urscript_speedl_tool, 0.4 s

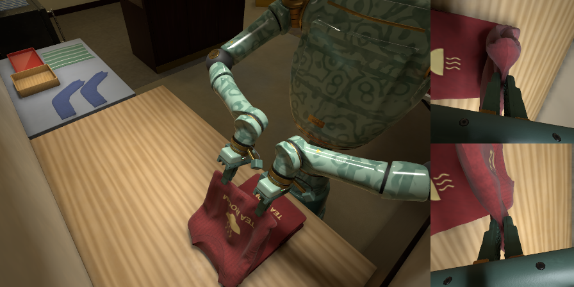R 39 666 466, -30 92 -25, -73 -39 -56, 7. L 135 668 359, -29 93 -24, -73 -38 -57, 7. Base. Camera 949, 0 73 68, 100 0 0

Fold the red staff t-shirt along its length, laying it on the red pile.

speedl(in_tool([-0.003, -0.114, 0.047, -0.06, 0.01, 0.00]), a=5) # right
rq_move(240) # right
speedl(in_tool([-0.002, -0.117, 0.047, -0.05, 0.01, 0.00]), a=5) # left
rq_move(240) # left
set_base([0.000, 0.000, 0.000])
